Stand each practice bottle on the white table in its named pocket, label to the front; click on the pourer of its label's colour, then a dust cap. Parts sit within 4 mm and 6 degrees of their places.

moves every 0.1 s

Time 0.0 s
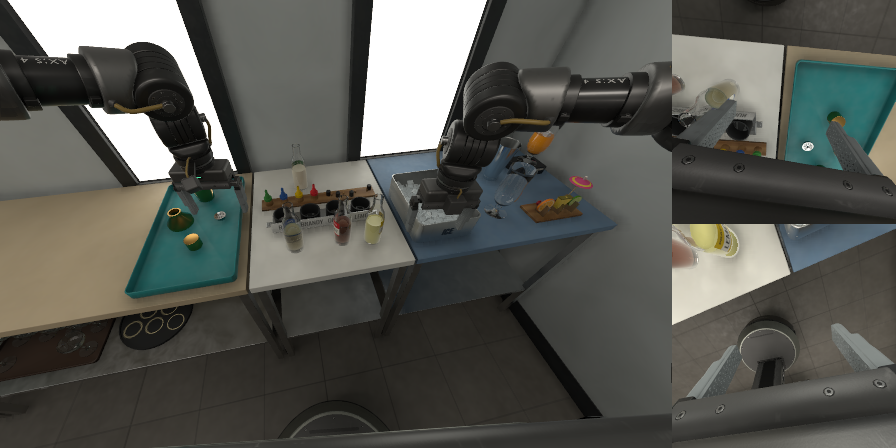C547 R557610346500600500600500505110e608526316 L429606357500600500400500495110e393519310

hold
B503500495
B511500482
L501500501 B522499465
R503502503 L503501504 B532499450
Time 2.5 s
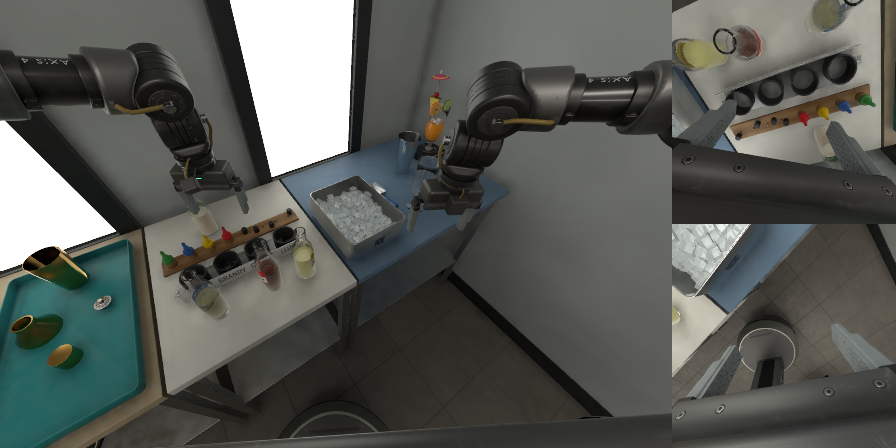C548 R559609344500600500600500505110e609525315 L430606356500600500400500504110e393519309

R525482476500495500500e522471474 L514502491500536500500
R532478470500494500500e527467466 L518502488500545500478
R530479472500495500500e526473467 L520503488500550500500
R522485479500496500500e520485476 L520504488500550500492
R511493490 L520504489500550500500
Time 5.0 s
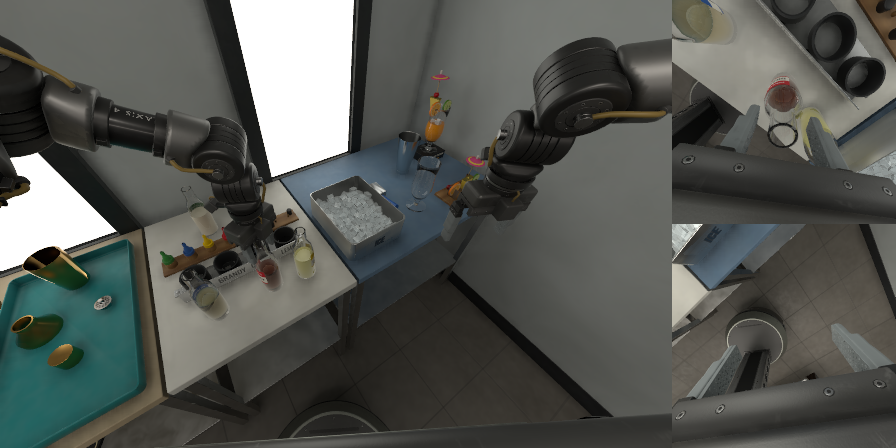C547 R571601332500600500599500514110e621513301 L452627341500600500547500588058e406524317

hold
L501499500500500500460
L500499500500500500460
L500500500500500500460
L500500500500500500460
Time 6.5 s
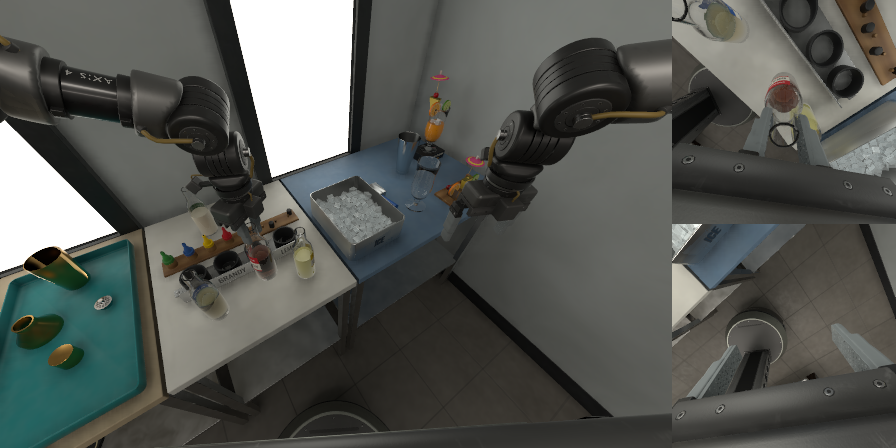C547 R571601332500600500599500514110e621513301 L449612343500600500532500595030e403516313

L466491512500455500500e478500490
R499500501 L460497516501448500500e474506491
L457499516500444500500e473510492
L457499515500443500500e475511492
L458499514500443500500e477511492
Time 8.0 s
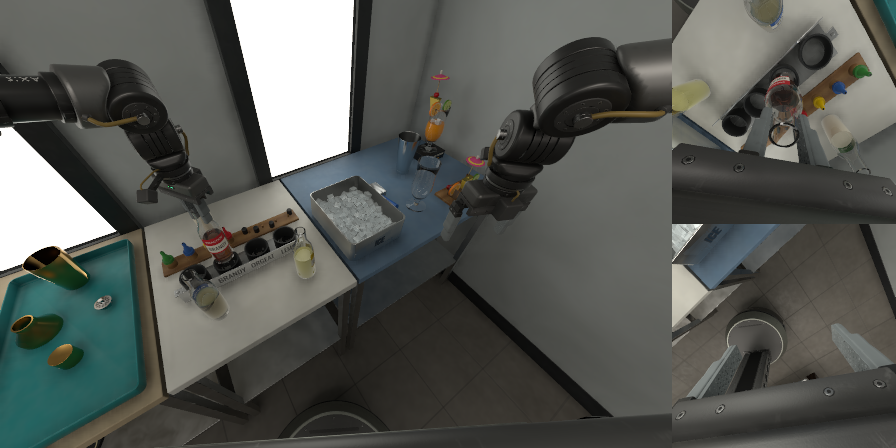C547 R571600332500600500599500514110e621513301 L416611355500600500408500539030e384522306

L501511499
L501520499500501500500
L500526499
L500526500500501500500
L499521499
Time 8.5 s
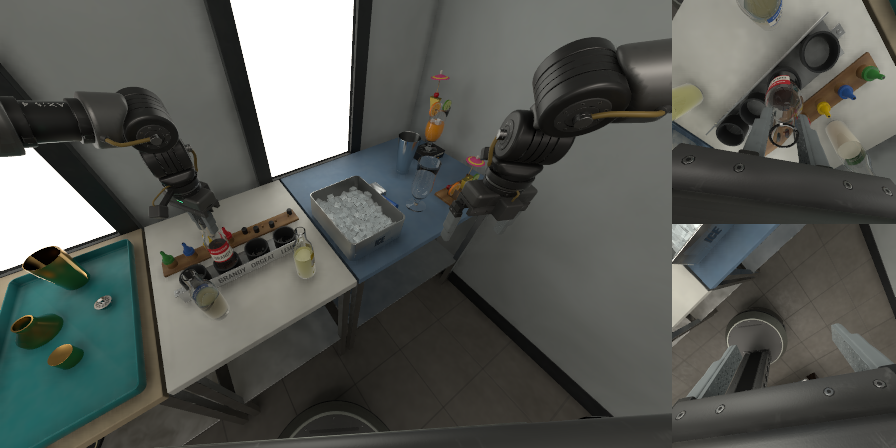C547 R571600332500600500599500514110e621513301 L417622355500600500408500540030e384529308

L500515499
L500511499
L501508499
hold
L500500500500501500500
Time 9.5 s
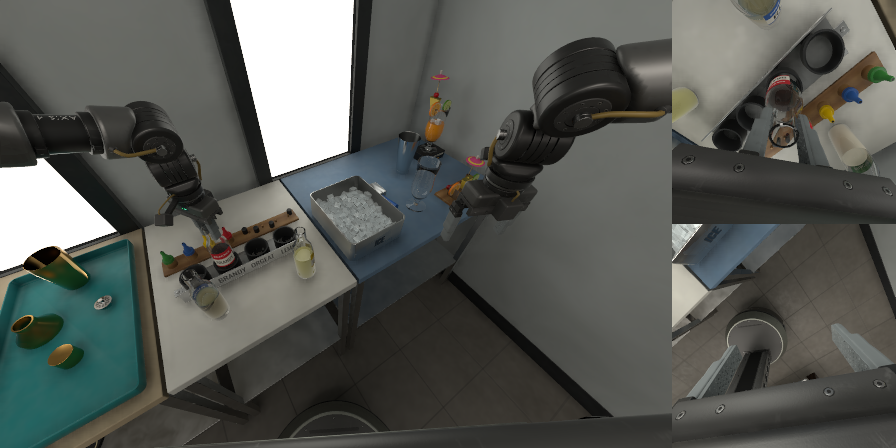C547 R571601332500600500599500514110e621513301 L416626355500600500409500541030e383532309

hold
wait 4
L500498500500500500518
L500500500
hold
L500501499
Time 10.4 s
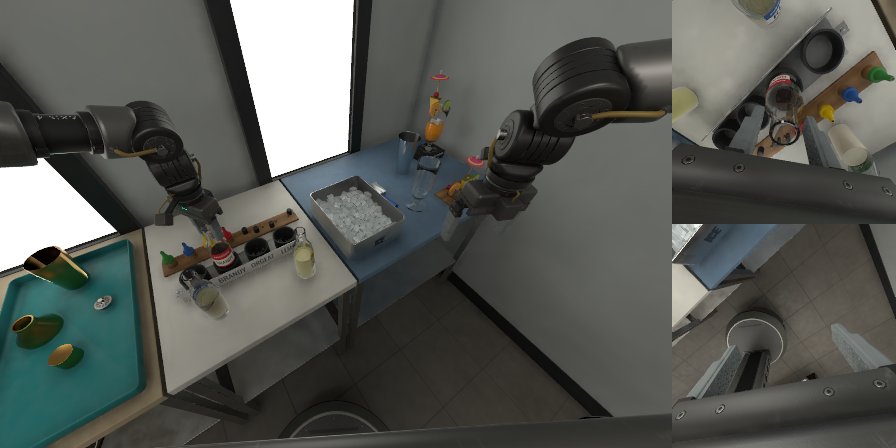C547 R571600332500600500599500514110e621513301 L416626355500600500409500541048e383532309

hold
L500494500
L500486500
L501474500500501500500
L503465499500503500500
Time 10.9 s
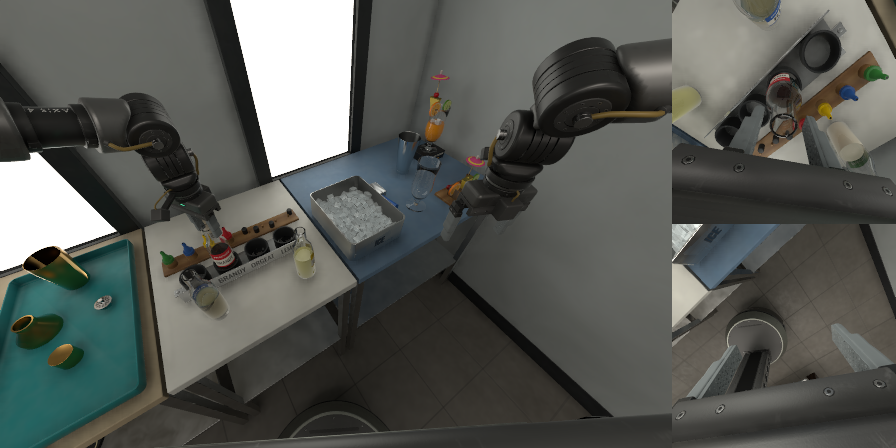C547 R571601332500600500599500514110e621513301 L416621355500600500409500541048e383530308

L509467500500513500500
L518480499500527500503
L527493499500540500500e520486507
L533498500500549500504
L536500500500553500500
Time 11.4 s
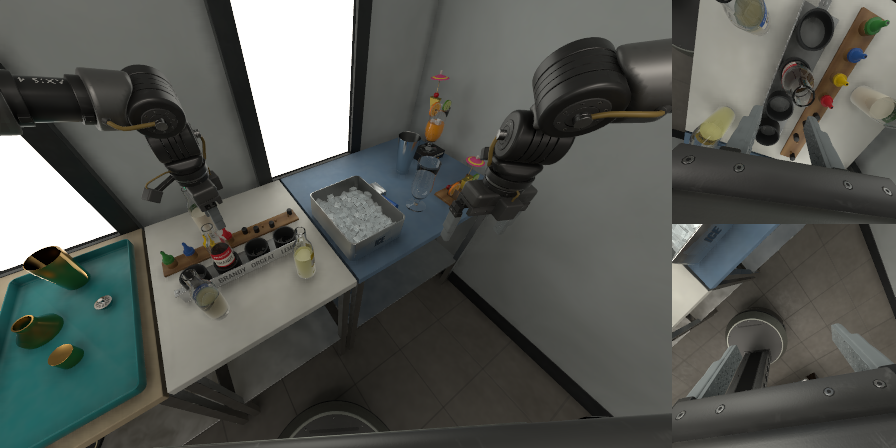C547 R571600332500600500599500514110e621513301 L424612355500600500432500574052e390521309

L537501499500555500500
L536501499500555500500e528490509
L536500499500555500500e530489508
L536500499500555500500e531490508
L536501499500555500504e531491507
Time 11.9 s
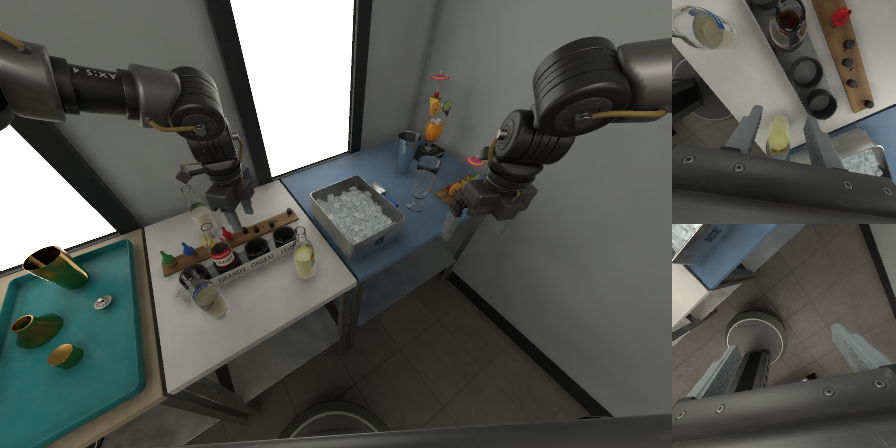C547 R571600332500600500599500514110e621513301 L444613354500600500528500596052e404517314

L536501500500555500500e531493507
L535501500500554500505e527500507
L536500499500554499500
L536501499500555499500
L536500499500555500500
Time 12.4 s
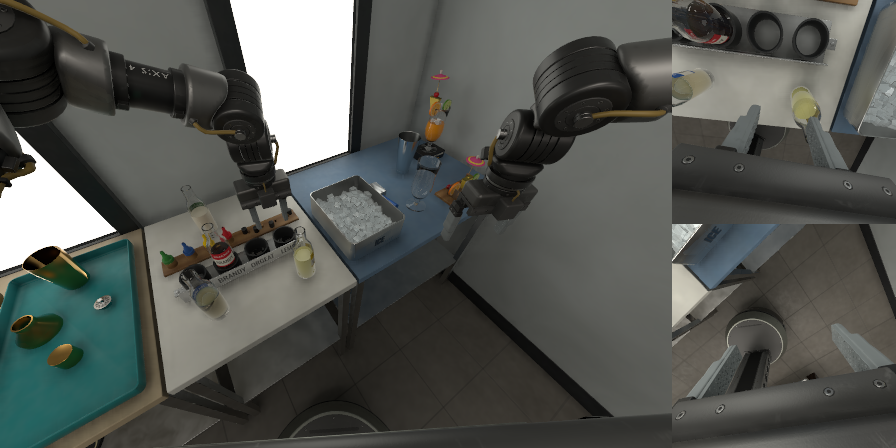C547 R571600332500600500599500514110e621513301 L462613354500600500594500535057e419515317

L536501499500555500500
L532500499500548500500e528500503
L526501500500539500500
L515501500500525500500
L507500500
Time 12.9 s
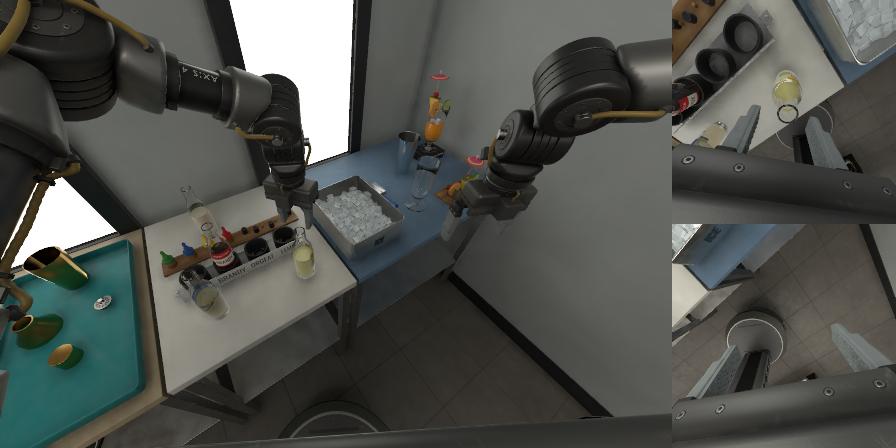C547 R571600332500600500599500514110e621513301 L475614354499600500593500463057e432514318

L501499500
hold
hold
hold
hold
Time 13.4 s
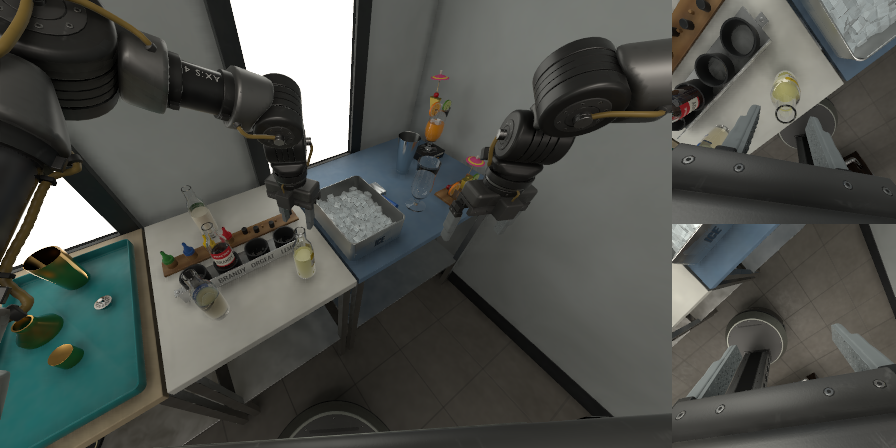C547 R571600332500600500599500514110e621513301 L476613354500600500592500461057e432514318

hold
hold
hold
hold
L500508497
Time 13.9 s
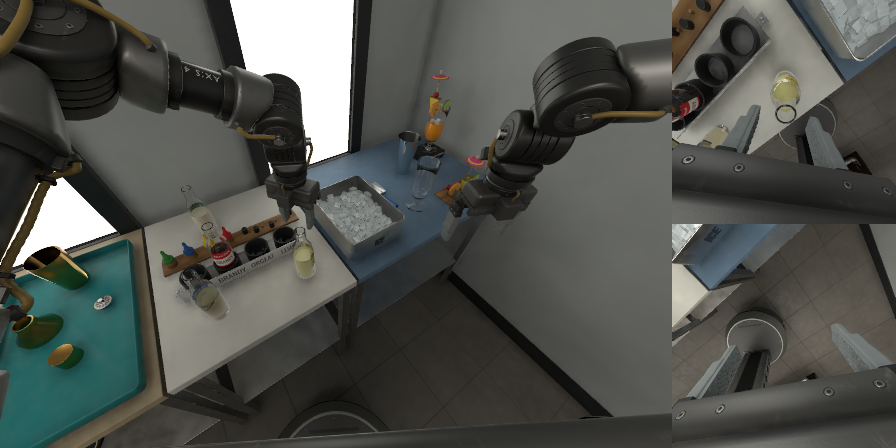C547 R571600332500600500599500514110e621513301 L476613354500600500592500461057e432514318

L501517495
L501526495
L500529498
L500526500
L500520500
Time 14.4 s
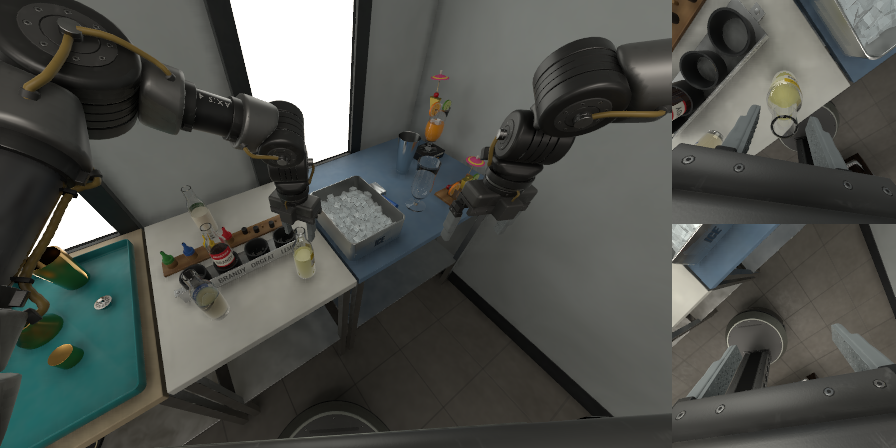C547 R571600332500600500599500514110e621513301 L476625352500600500592500461057e433522321

L500510500
hold
Le496503501
L500500500500500499460
L499500500500500499460
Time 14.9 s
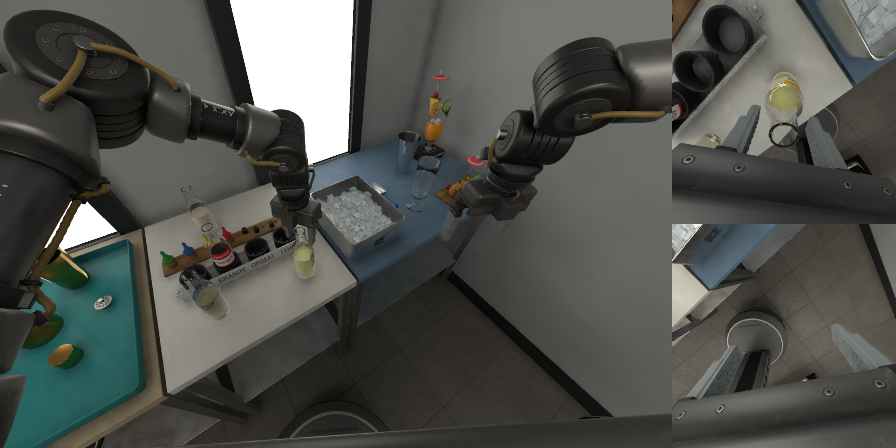C547 R571601333500600500599500514110e621513301 L476627352500600500592500461051e432525322

L500500500500501500460
L500500500500500500463
L500500500500500500500
hold
hold
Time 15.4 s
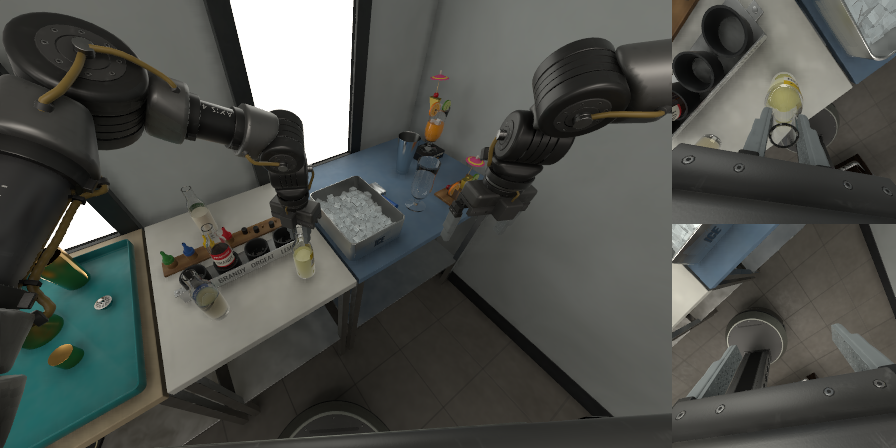C547 R571601333500600500599500514110e621513301 L476627352500600500592500461030e431525322

hold
L500490500
L500480500
L499465502500503500500
L496457505500508500500
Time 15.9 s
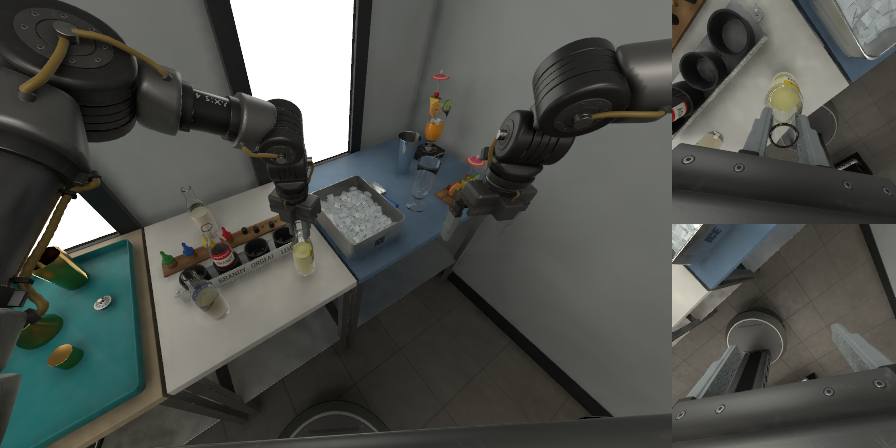C547 R571601332500600500599500514110e621513301 L476621352500600499592499460030e431521320

L488463516501522500500
L481476526501536500500e499488495
L474490535500549500500
L471496540500555500500
L471499542501557500500e506509504
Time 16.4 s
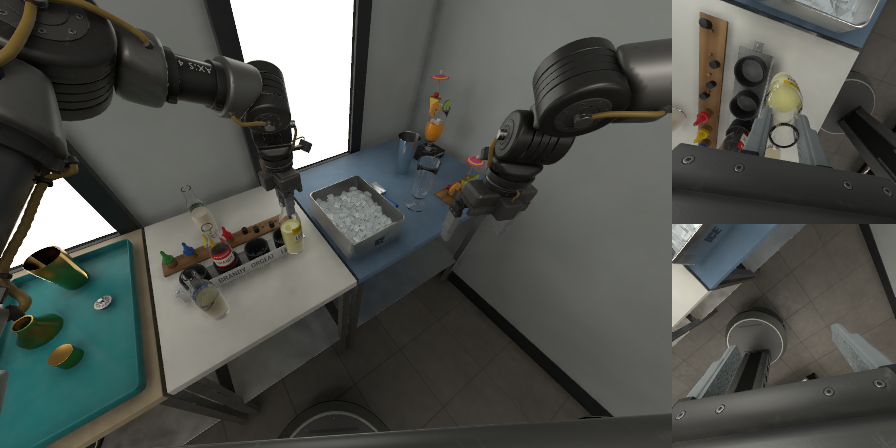C547 R571600332500600500599500514110e621513301 L467611365501600499551499414030e432515318

L472498539501555500500e506516507
L477498531501546500500e505519508
L482498523501535500500e506516507
L491499513501520500500
hold
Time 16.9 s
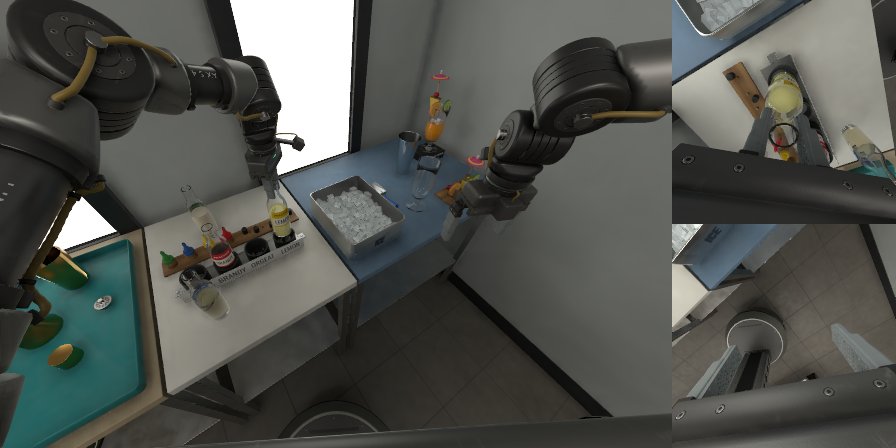C547 R571601332500600500599500514110e621513301 L457611379500600500486500401030e434522321

L500498500
hold
hold
hold
L500508500
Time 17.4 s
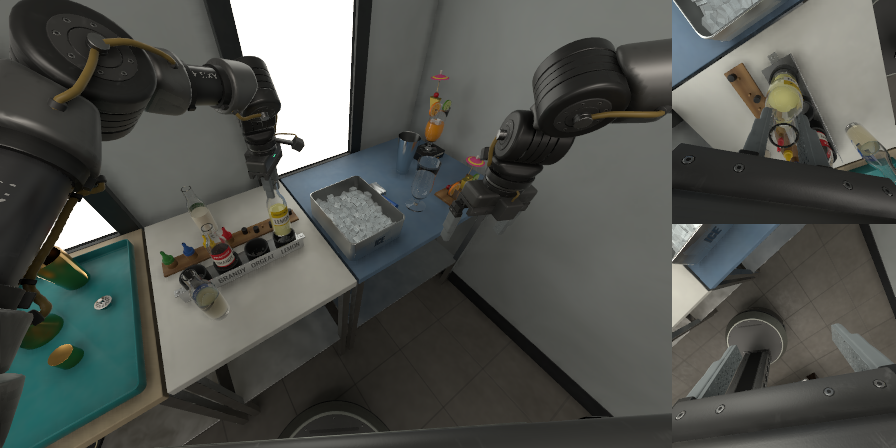C547 R571601332500600500599500514110e621513301 L456611380500600500483500401030e434522321

L500517500e498518506
L500525499e497525508
L500526499e497525507
L500523499e497520505
L501518500
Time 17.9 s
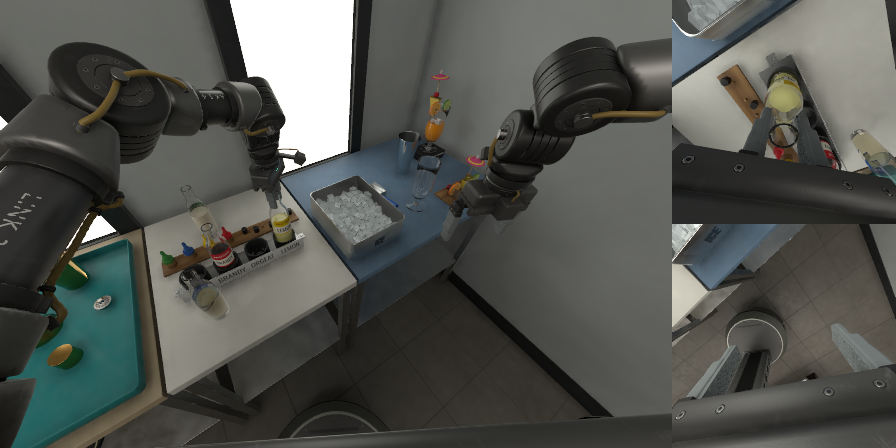C547 R571600332500600500599500514110e621513301 L457622380500600500483500401030e433532323

L500513499
L500510499
L500506499
hold
hold
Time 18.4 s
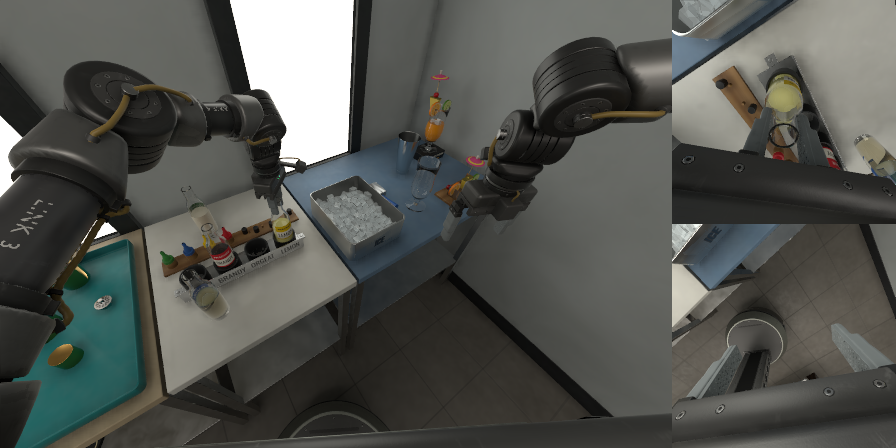C547 R571600332500600500599500514110e621513301 L457626380500600500483500401030e432535325

L500501500500500500518
L500500500
L500491500
L500479499e499489498
L499467498500499500500
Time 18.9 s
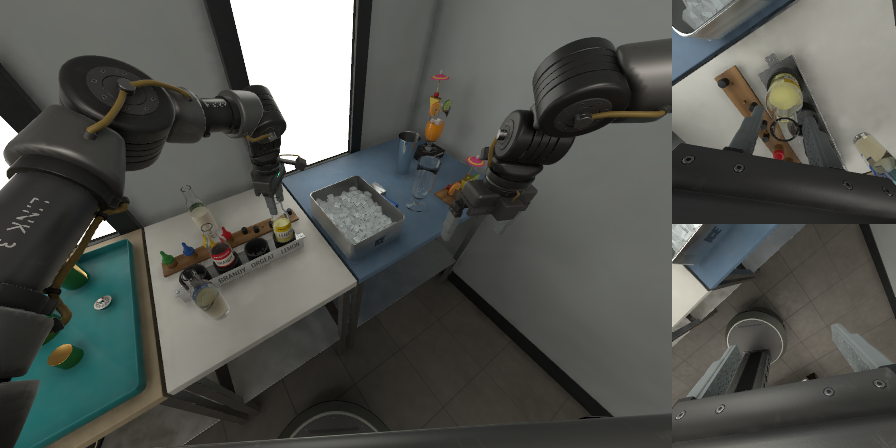C547 R571601332500600500599500514110e621513301 L457623380500600500483500401048e432533324

L496464494500495500500
L490473484500486500500
L482486472500475500504
L471497458499462500500
L463499448500452500506e429496483
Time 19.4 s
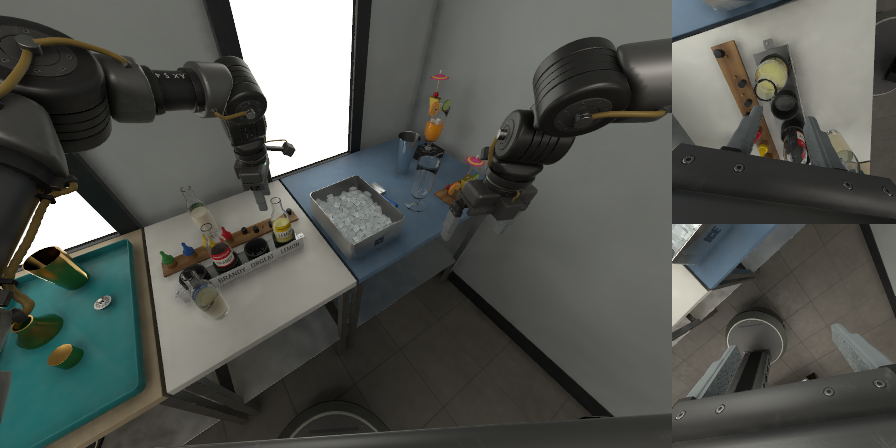C547 R571601332500600500599500514110e620513301 L452612373500600501507501400051e416525320

L459501441500446500500e429492476
L459501438500444500500e433492471
L460501437499443500500e438498469
L461502438499443500504e444496466
L461503441499445500500e449495464
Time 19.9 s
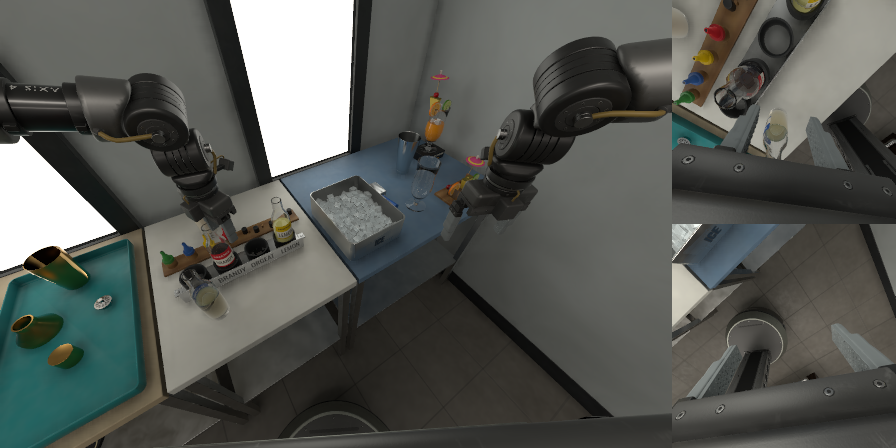C547 R571600333500600500599500514110e621513301 L432613344500600501583501445058e384523307

L464502445499450499500e455498464
L472502456499461499500
L481501470499473500500
L491501485499486501500
L497501495
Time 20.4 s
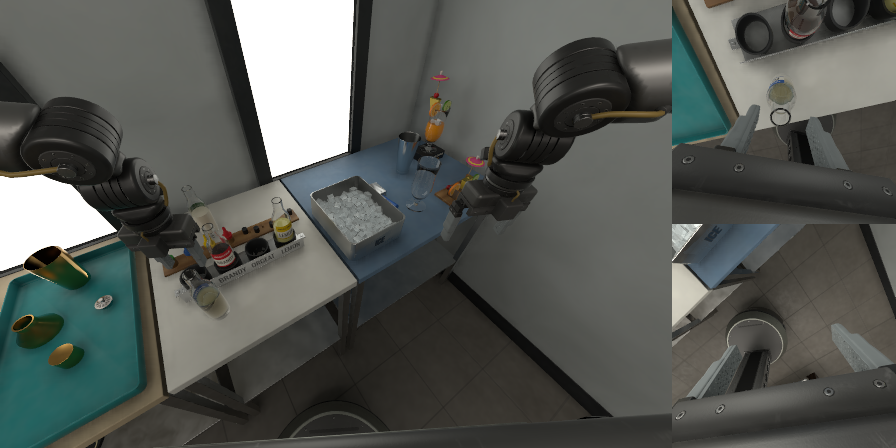C547 R571600333500600500599500514110e621513301 L418613323500600501600500510058e369523294

L500501499499499500500
hold
hold
L499507496
L500515492
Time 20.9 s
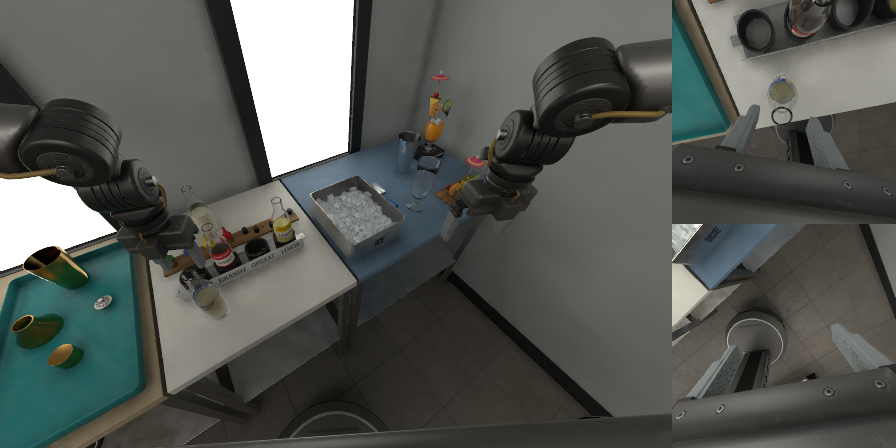C547 R571600333500600500599500514110e621513301 L418614323500600500599500511058e369524294

L500525493
L500529497
L499527499
L500520500
L500511500
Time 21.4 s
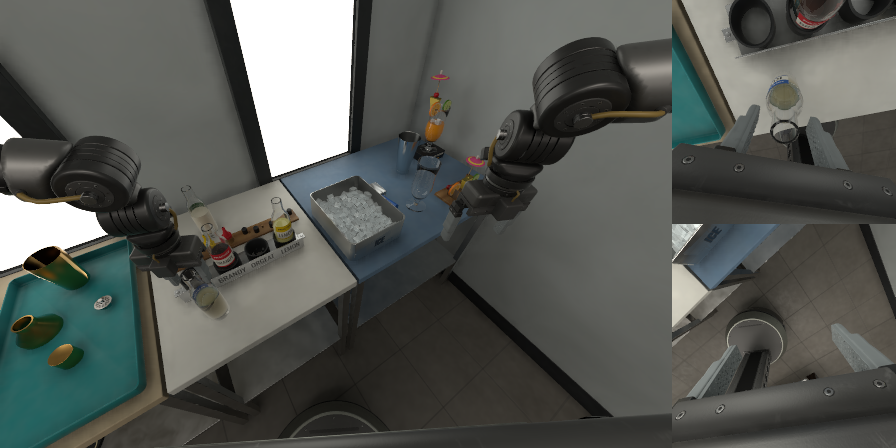C547 R571600332500600500599500514110e621513301 L418626320500600500599500511058e368532297

hold
hold
L500499499500500500460
L500500500500500500460
L500500500500500500460
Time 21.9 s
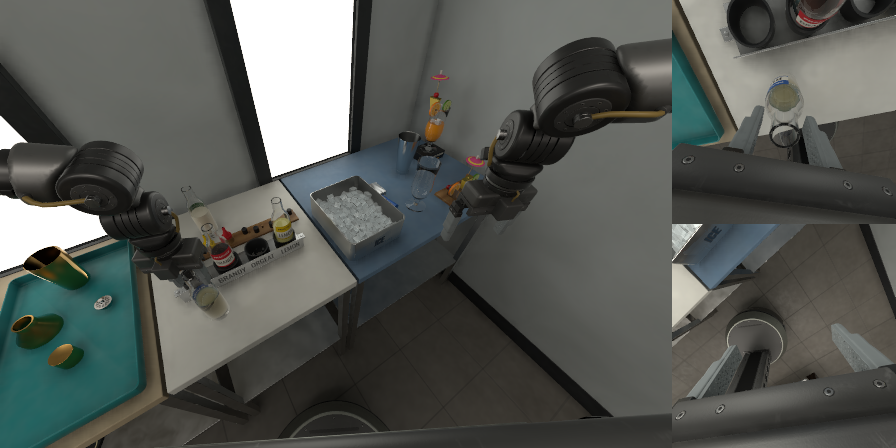C547 R571600332500600500599500514110e621513301 L418627320500600500599500511048e368533297

L500500500500500500460
hold
hold
hold
hold
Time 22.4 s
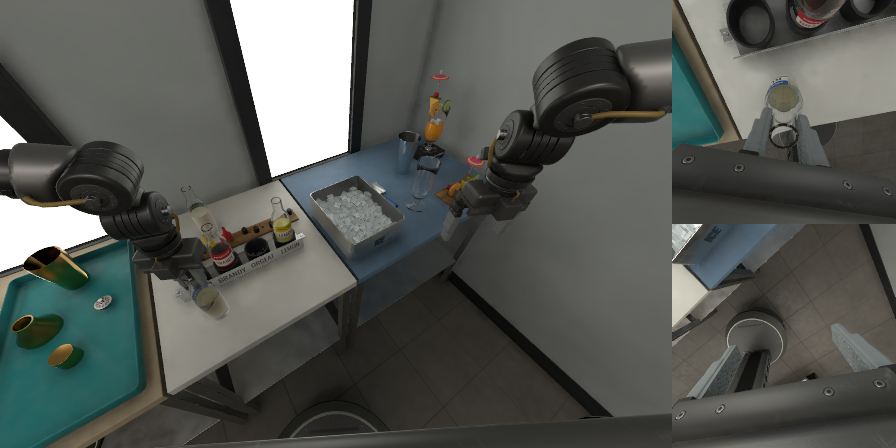C547 R571601332500600500599500514110e621513301 L418627320500600500599500511029e368533297

L500491500
L500481500e501484495
L500465501500497500500
L499456502500492500500
L494462506500478500500
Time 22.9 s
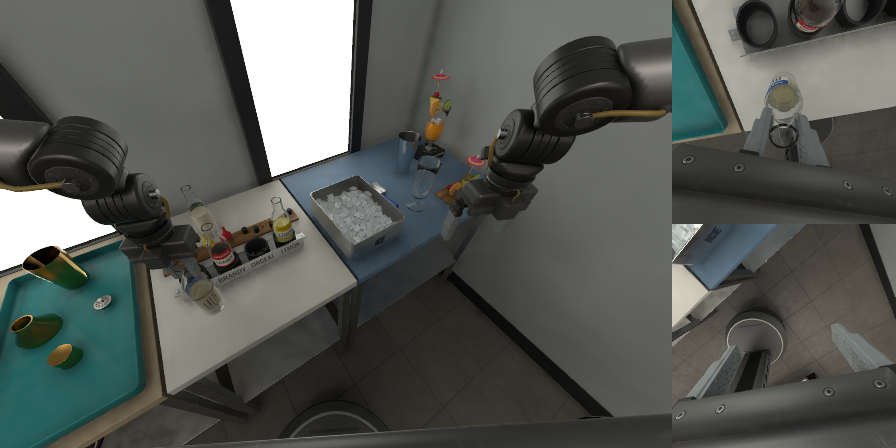C547 R571600332500600500599500514110e621513301 L418616321500600500599500515029e368525294

L489477511500463500500
L484491514500452500500e497498495
L483496517500447500500e497500497
L483498517500445501500e499494497
L484499516500444501500e500495498
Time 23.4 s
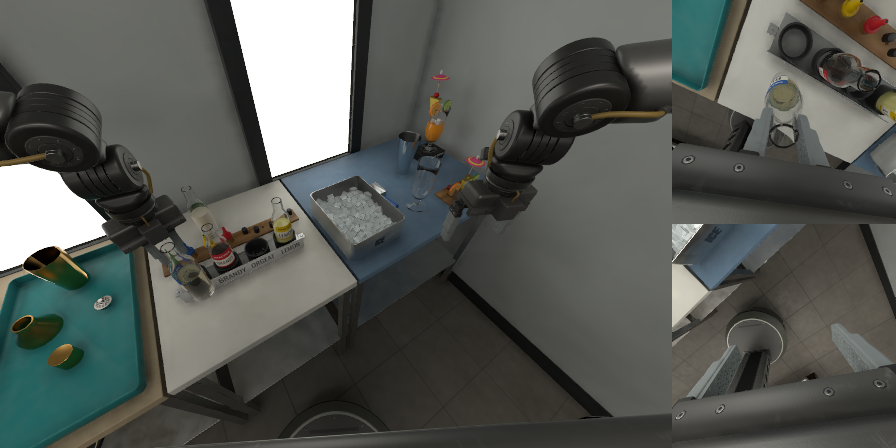C547 R571601332500600500599500514110e621513301 L411611328500600499560500580029e366523291

L484498516501444501500e500499499
L483498516501444500500e498503499
L483499517500445500500e498504500
L483499517500445500500e500505502
L484499516500444500500e500507503
